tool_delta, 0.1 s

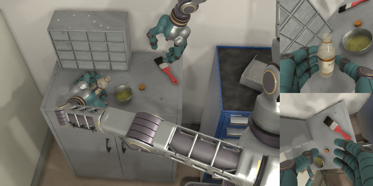R 60 1090 1117, -27 94 20, 85 33 -40, 50, tips 0 -41 232, 37 38 234, 0 38 234, -37 38 234. L -270 1230 1006, 23 52 83, 62 58 -53, 50, tips 0 40 232, 37 -36 234, 0 -38 234, -37 -37 234. Camera 1317, -4 79 61, 100 5 0

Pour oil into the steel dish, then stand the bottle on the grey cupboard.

R500500500500500500499t500500500i500500500m500500500r500500500 L497497495506505484486t500484496i500506499m500508498r500506499
